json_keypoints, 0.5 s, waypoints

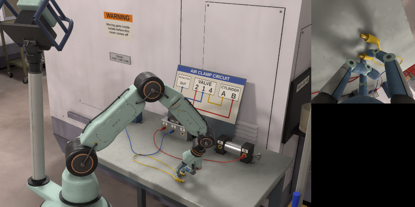R 396 -195 13, -3 42 -91, -8 90 42, 28, tips 0 28 102, 16 9 146, -16 9 146. Base. Camera -734 -939 958, 72 57 -40, 62 -78 -1
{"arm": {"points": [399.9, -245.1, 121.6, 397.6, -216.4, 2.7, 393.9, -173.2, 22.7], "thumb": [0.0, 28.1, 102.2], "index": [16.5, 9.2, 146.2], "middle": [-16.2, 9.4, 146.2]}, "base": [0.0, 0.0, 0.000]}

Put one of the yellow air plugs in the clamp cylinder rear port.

{"arm": {"points": [400.0, -244.9, 121.7, 397.1, -210.6, 5.4, 394.4, -179.1, 20.0], "thumb": [0.0, 28.3, 101.4], "index": [-8.8, -0.6, 129.5], "middle": [9.3, -1.2, 129.2]}, "base": [0.2, 0.0, 0.000]}
